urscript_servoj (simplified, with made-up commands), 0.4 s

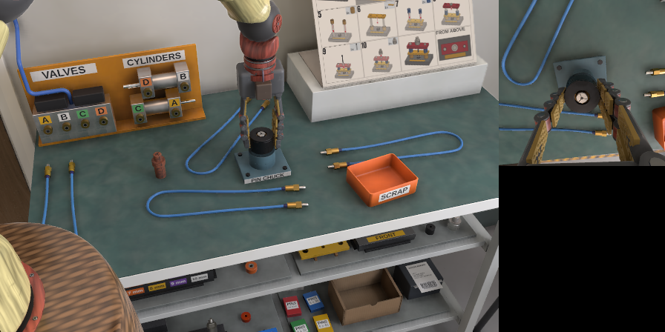R joints 55 47 28 63 1 40 141, 430 -576 935, 1 0 -100, -29 -96 0, 52. Torso joints 405. Camera -434 -155 1651, 70 -32 -64, -44 -90 -3
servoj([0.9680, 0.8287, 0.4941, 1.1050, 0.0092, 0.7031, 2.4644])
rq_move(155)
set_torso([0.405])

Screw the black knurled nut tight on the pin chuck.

servoj([0.9683, 0.8307, 0.4924, 1.1024, 0.0092, 0.7050, 2.4864])
rq_move(131)
